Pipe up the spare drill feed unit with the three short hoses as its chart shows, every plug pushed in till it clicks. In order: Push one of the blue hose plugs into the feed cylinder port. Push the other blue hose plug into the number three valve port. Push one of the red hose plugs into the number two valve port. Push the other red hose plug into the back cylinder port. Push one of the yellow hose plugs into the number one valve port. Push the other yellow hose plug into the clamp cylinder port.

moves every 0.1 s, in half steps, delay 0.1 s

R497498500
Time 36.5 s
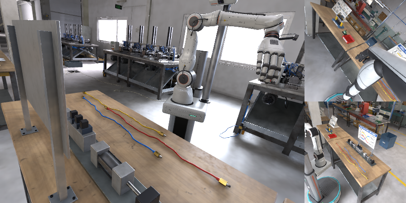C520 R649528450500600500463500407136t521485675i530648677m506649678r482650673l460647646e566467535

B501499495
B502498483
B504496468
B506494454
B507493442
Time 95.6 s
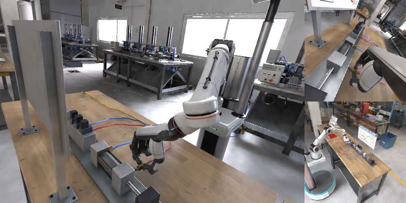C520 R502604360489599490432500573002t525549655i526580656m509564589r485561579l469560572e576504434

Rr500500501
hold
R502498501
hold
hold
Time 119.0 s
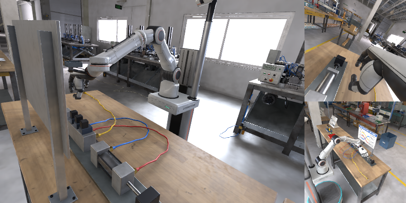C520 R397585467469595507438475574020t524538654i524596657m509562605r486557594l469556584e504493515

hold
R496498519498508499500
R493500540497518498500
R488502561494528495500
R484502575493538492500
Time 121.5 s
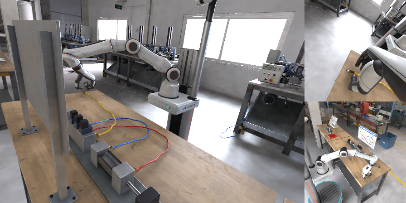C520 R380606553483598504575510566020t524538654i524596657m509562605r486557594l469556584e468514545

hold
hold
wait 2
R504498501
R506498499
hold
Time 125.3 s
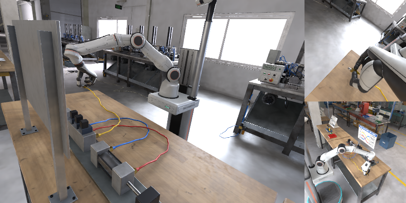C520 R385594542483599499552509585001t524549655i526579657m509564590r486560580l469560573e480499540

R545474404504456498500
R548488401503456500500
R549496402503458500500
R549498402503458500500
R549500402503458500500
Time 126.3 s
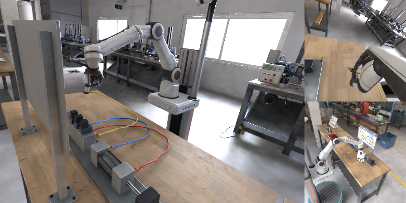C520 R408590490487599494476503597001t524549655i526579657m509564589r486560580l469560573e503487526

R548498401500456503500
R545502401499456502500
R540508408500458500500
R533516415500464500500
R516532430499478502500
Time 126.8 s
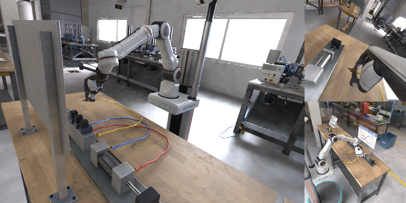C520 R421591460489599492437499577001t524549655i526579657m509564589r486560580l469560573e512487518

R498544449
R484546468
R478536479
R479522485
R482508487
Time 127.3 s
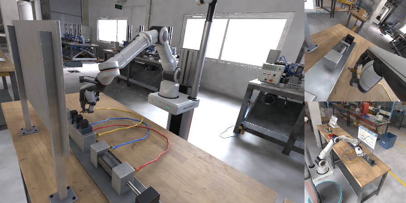C520 R419602448489599491432499573001t524549655i526579657m509564589r486560580l469560573e507495510

R489500495
hold
hold
hold
hold
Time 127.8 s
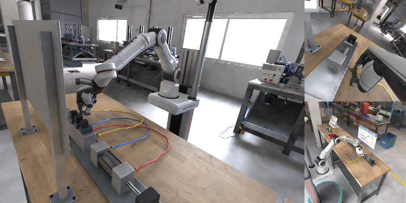C520 R417602447489599490432499573001t524549655i526579657m509564589r486560580l469560573e507496509

hold
R499498502
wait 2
R500498503
hold
R499498502
R491498499
R483498493497500500500
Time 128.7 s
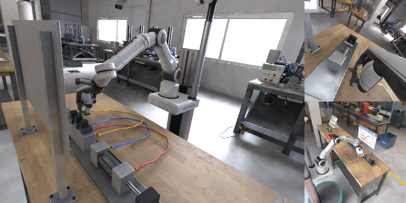C520 R417602447489599490432500573001t524549655i526579657m509564589r486560580l469560573e506496509

R481498489496500502500
R484500488
R487498491
R490498493
R494498495
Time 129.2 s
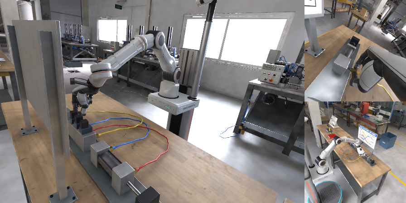C520 R412602443488599489432500573001t524549655i526579657m509564589r486560580l469560573e504500507

R495498496
R495496496
R494498498
hold
hold
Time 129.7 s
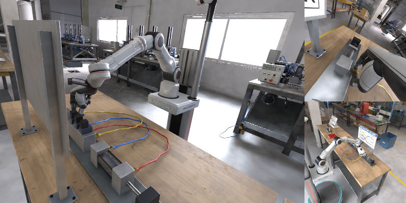C520 R411603442488599489432500573001t524549655i526579657m509564589r486560580l469560573e503502506

hold
R498498499t502516492i503486492m500499501r500501500
R497498498t503523487i504479487
R496498495500502500500t504524487
R495498494i504477486m500501499
R493496492499502502500t503524487r499501499
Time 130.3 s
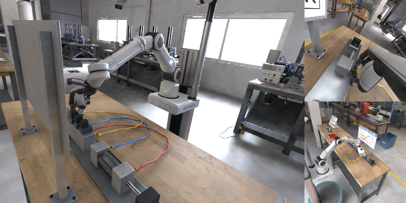C520 R410603441488599489433500574000t525550655i528579657m509563590r486561580l469560573e503503505

R490496490499502502500
R488498489500502500500
R488498489498502499500
R488498489498502499500
R490496490500502500500
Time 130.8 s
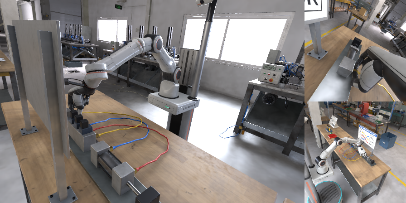C520 R409603440488599489434500575000t522550655i526579658m509564589r485561580l469560573e501506504

R491498491
hold
hold
R497498500
R502498507
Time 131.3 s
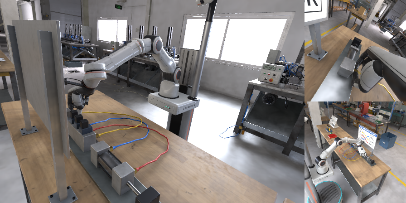C520 R408602439488599489435501576000t520551655i526580658m509564589r485561580l469560573e501507503

R504498508
hold
hold
R500498503t504518491i503482489
Rt501506497i501494497
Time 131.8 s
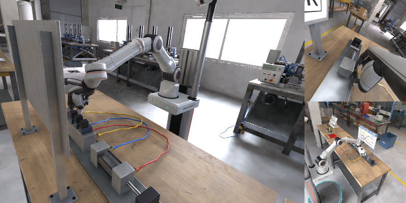C520 R409602440488599489435500576000t522550655i527579658m509564589r485561580l469560573e501505504

Rt499499500i499500500
R499496502t499499500i498502500
Rt500498500i499502500
R500496503t500498500i500503500
Rt501494500i500507500m500499502r500499502l500499502
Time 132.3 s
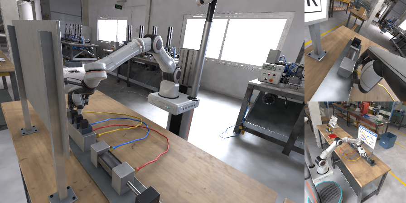C520 R409602440488599489435500576004t521548655i526581658m509564589r485561580l469560573e501506504

Rt502490500i499512499m500499508r500500505l500500504
Rt501489501i498512499m500499508r500499506l501498505
Rt501495500m500500509r501495506l502497508
Rm500499508r500496506l502497505
Rt501501499m500499507r500499506l501498504
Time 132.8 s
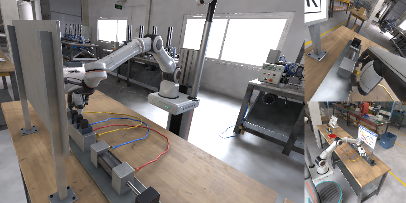C520 R409602440488599489435500576021t523537655i524595657m509563601r486556588l470556581e501505504

R502488504r500501505l500500503
R504472505r500500503
R509452509r500500502
R514436515l501500501
R522428524
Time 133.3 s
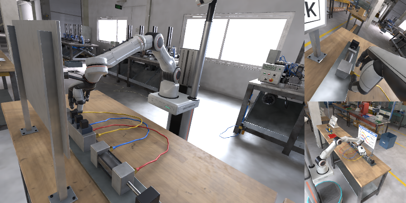C520 R410593441487599489435500576020t524538655i524596657m509562605r486557594l470556584e504500507

R532424534
R539426541
R545430547
R545440547
R543448543
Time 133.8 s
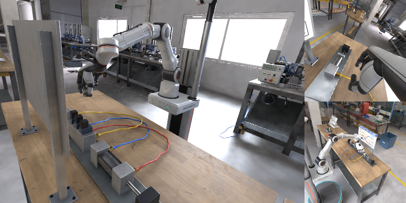C520 R420575450487598488435501576020t524538655i524596657m509562605r486557594l470556585e512488516

R534458535
R526468526
R515484516
hold
hold
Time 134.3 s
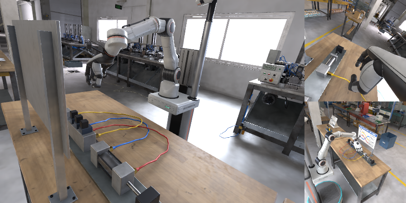C520 R426567457487599489435500576020t524538655i524596657m509562605r486557594l470556585e519480525

R500498503
hold
hold
hold
hold
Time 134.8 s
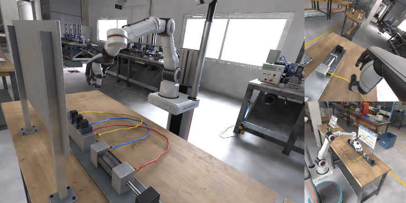C520 R426567457488599489435500576020t524538655i524596657m509562605r486557594l470556585e519480525

hold
hold
hold
hold
hold
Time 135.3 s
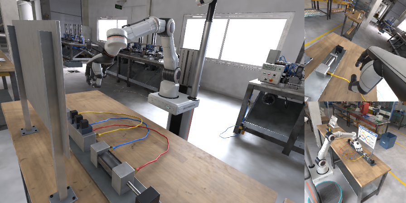C520 R426567457488599489435500576020t524538655i524596657m509562605r486557594l470556585e519480525

done
